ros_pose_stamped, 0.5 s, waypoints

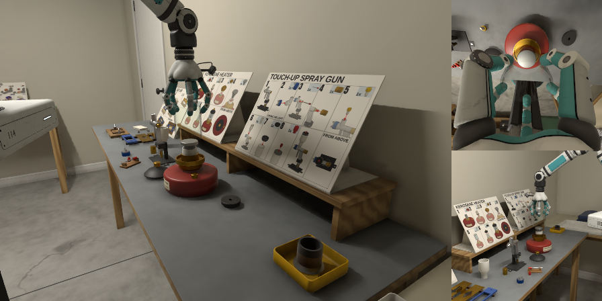R 534 231 270, 0 0 -100, -54 -84 0, 81, tips 0 -49 146, 47 -15 146, 29 39 146, -28 39 146, -46 -15 146. Camera 454 -646 402, 22 93 -30, 97 -23 -1
pose: {position: {x: 0.5337, y: 0.2308, z: 0.2703}, orientation: {x: 0.959, y: -0.283, z: -0.001, w: 0.000}}
gripper: {position: 0.0810}
thumb: {thumb_x: 0.0000, thumb_y: -0.0488, thumb_z: 0.1460}
index: {index_x: 0.0465, index_y: -0.0152, index_z: 0.1460}
middle: {middle_x: 0.0289, middle_y: 0.0389, middle_z: 0.1461}
ring: {ring_x: -0.0283, ring_y: 0.0391, ring_z: 0.1460}
little: {little_x: -0.0461, little_y: -0.0149, little_z: 0.1462}

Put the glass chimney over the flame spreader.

pose: {position: {x: 0.5339, y: 0.2310, z: 0.2410}, orientation: {x: 0.959, y: -0.283, z: -0.001, w: 0.000}}
gripper: {position: 0.0660}
thumb: {thumb_x: 0.0000, thumb_y: -0.0340, thumb_z: 0.1424}
index: {index_x: 0.0246, index_y: -0.0098, index_z: 0.1400}
middle: {middle_x: 0.0166, middle_y: 0.0212, middle_z: 0.1402}
ring: {ring_x: -0.0154, ring_y: 0.0214, ring_z: 0.1405}
little: {little_x: -0.0254, little_y: -0.0082, little_z: 0.1408}
